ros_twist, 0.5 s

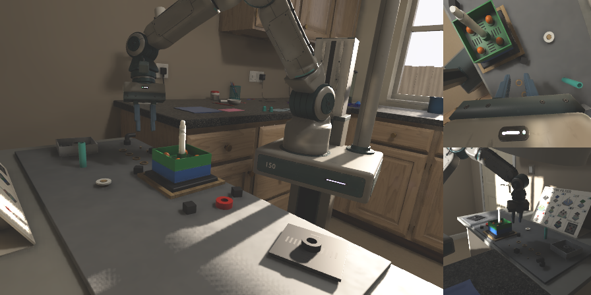R 440 -341 133, 17 24 -96, 82 -57 0, 29. Camera 965 258 295, -81 -53 -26, -56 83 7

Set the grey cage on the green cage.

twist: {linear: {x: 0.037, y: -0.272, z: -0.036}, angular: {x: 0.14, y: -0.19, z: -1.07}}
gripper: {position: 0.036}
